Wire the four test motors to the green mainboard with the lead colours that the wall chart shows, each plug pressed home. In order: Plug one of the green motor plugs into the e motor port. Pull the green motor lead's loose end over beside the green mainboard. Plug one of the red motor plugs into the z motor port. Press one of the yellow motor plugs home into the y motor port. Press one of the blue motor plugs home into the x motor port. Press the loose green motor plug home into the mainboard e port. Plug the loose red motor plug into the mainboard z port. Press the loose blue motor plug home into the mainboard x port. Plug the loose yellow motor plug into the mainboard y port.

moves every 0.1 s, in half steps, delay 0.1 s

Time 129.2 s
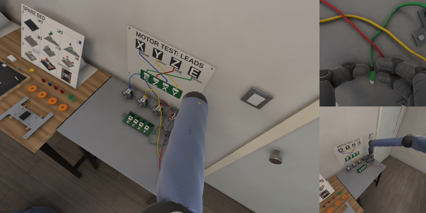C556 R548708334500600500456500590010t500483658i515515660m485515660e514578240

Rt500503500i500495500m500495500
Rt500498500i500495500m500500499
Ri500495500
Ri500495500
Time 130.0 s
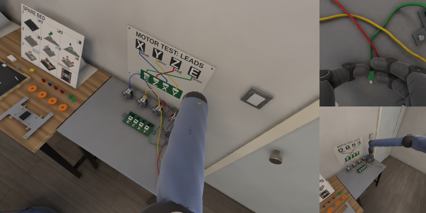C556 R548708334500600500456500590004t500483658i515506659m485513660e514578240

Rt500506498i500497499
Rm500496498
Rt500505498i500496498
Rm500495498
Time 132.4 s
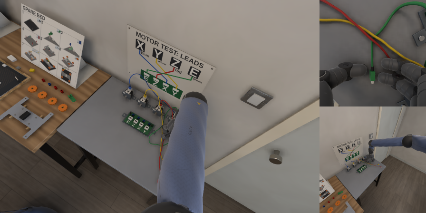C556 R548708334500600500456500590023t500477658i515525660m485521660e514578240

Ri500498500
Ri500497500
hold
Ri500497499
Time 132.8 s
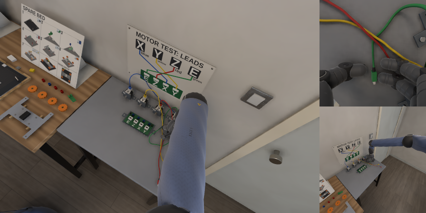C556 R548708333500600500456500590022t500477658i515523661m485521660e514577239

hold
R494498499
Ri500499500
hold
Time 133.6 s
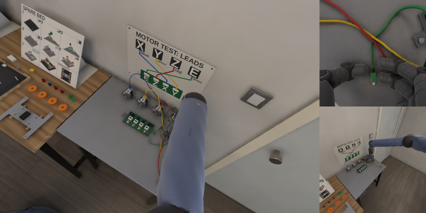C556 R548708333500600500456500590013t500481658i515517660m485517660e514578239

Rt500503500i500496500m500495500
Rt500503500i500496500m500495500
Rt500504500i500496500m500495500
Rt500499500i500496501m500499500
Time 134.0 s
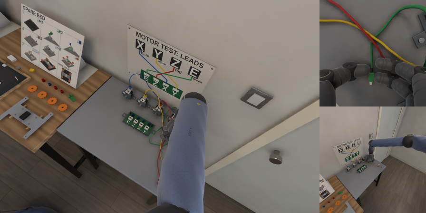C556 R548708333500600500456500590006t500484659i515513659m485512660e514578239

R497498498i500496501
Ri500495500
Ri500495500
Ri500495500
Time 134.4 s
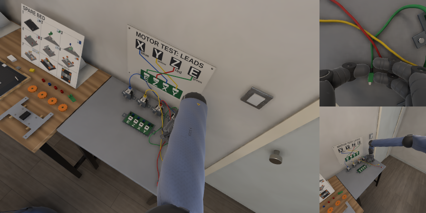C556 R547708333500600500456500590005t500483659i515509660m485512660e514578239

Ri500495500
Rt500502499i500500499m500498499
Rt500505499i500499499m500497499
R497496498t500506498i500498498m500495498
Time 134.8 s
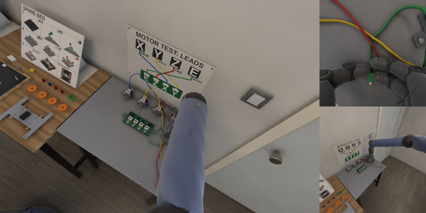C556 R548708333500600500456500590002t500484658i515506659m485511660e514578239

Rt500504498i500498499m500496498
Rt500504498
hold
hold
R497484501i500497499m500496498
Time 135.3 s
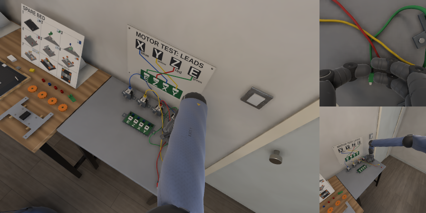C556 R547708333500600500456500590001t500485658i515506659m485511660e514578239

R496468500503504502500
R493452500511514509500m500495498
R488442500519526519500t500505498
R480432506528536527500
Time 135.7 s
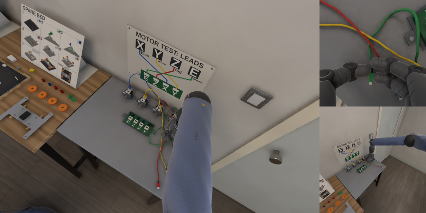C556 R546699334494600507466491593000t500485658i515505660m485511660e518575231

R467426512535542535500
R449430523539542543500t500505497i500497498
R434440532541538548500
R421456541539532554500
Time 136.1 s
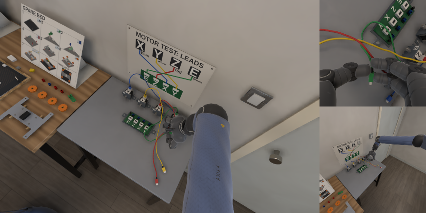C556 R538687338476592532495466594000t500485659i515505660m485511660e522576214

R414472546535524559500e486554458
R411490546529516564500
R411500549521510569500
R414512548513504571500
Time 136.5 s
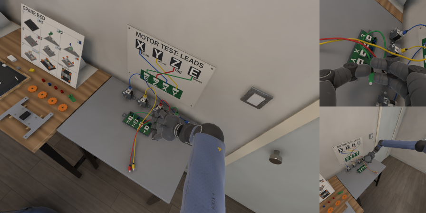C556 R520682348449567554528453584000t500485659i515505659m485511660e521586204

R415518547506500571500
R423522542499498567500
R431522536494498560500e436526658
R441520532493498554500e432510665
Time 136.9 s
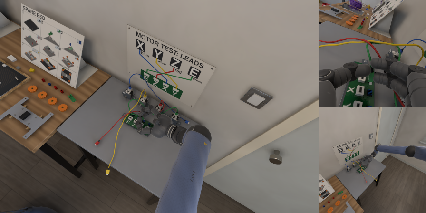C556 R502686358422531555549474583000t500485659i515505659m485511660e507601230

R447520529490498548500
R455514524490498539500
R460510520492498525500
R469510512496500514500
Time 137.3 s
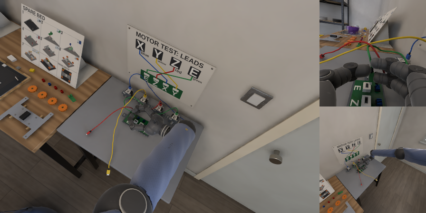C556 R494690363416511553552494585000t500485659i515505659m485511660e494604253

R482504503
hold
hold
hold
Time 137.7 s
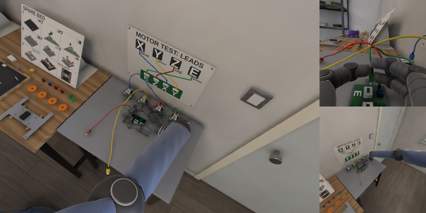C556 R492691364416509553552496585000t500485659i515505659m485511660e492605255

hold
hold
R492496498
hold
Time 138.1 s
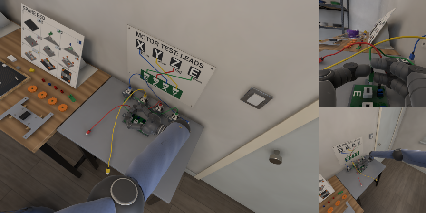C556 R492691364416510553552496585000t500485659i515505659m485511660e492605255

hold
hold
hold
R495496497
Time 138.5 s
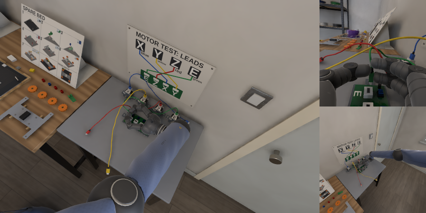C556 R492691364416510553553496585000t500485659i515505659m485511660e492605254

R493500496
R491504495498502499500
R493508493
R494506494
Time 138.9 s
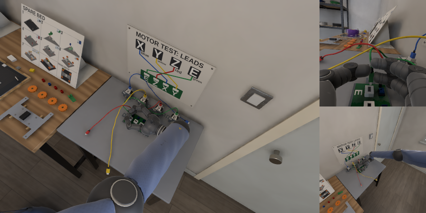C556 R491693364416510553553496585000t500485659i515505659m485511660e492606254

R495502497500502500500
R494500499
R495500497
R495500497
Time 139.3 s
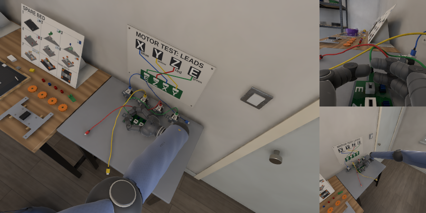C556 R491694364416510554554496584000t500485659i515505659m485511660e491607254

R495500497
R494500499
R494500499
hold
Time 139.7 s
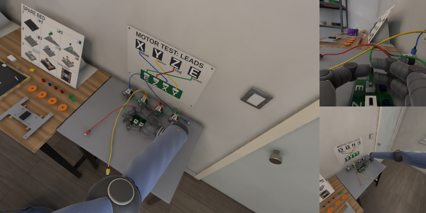C556 R491695364416510554554496584000t500485659i515505659m485511660e490607255

R495500497
hold
R495492497
R495492497
